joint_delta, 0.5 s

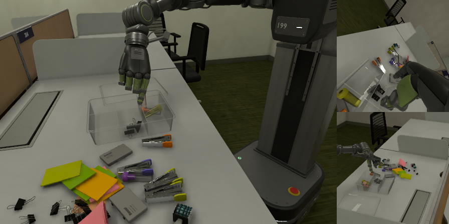R joints 95 41 75 64 -64 -50 -51, 628 -138 115, 14 -16 -98, 47 88 -7, 39, tips 16 13 114, 16 86 112, 7 50 71, -12 46 63, -26 44 58. Torso joints 654. Camera 912 377 381, -52 -70 -49, -79 61 -3

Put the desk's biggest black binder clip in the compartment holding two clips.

R596612482670498454583502t500498500i500502500m500500500r500500500l500500500
